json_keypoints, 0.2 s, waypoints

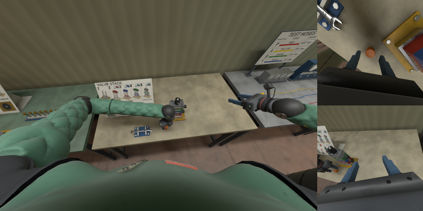R 527 -450 318, 72 39 -57, 48 -88 0, 70. L 465 -55 48, 0 0 -100, 66 -75 0, 54. Base. Head 1 55. Camera 131 -5 809, 57 1 -82, 2 -100 0
{"right": {"points": [440.9, -497.5, 387.0, 505.8, -411.1, 318.3, 548.7, -489.8, 318.3]}, "left": {"points": [465.1, -55.1, 168.0, 489.5, -82.8, 47.9, 440.7, -26.7, 48.0]}, "base": [0.0, 0.0, 0.000], "head": [0.016, 0.962]}

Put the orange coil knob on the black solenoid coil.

{"right": {"points": [441.0, -497.4, 387.1, 506.0, -410.9, 318.4, 548.9, -489.7, 318.4]}, "left": {"points": [465.9, -53.5, 148.9, 490.5, -81.0, 28.8, 441.2, -25.3, 29.0]}}
